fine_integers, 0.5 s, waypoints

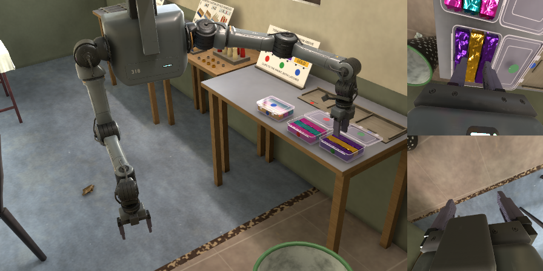R 475 -209 692, 0 0 -100, 0 -100 0, 94. L 404 716 889, 0 1 -100, -27 96 1, 36. Base. Camera 1672 -225 1857, -81 22 -54, 30 95 -6
47450,-20950,69197,-31403,0,-2,9400,40443,71570,88935,-4250,31106,129,3630,0,0,0

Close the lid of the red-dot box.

47397,-20962,69179,-31413,-2,1,9400,34623,72155,90075,145,30510,1890,30,-6,1,-2
